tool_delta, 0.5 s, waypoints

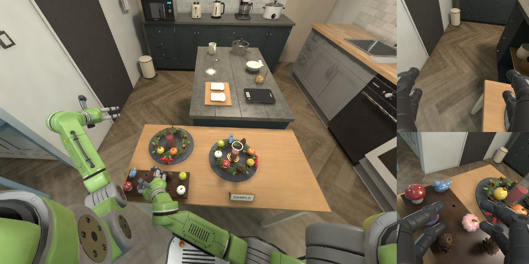R -224 658 264, -48 56 67, 65 -29 70, 53, tips 18 -35 147, 18 34 147, -18 35 147, -18 -35 147. L -488 511 546, -11 58 81, 99 0 13, 126, tips 18 74 147, 18 -74 147, -18 -74 147, -18 74 147. Base. Head 3 50. Camera 1601, 0 77 64, 100 0 0

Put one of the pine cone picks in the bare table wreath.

R493481484498502496501t500500500i500500500m500500500r500500500 L500500500 B500500500
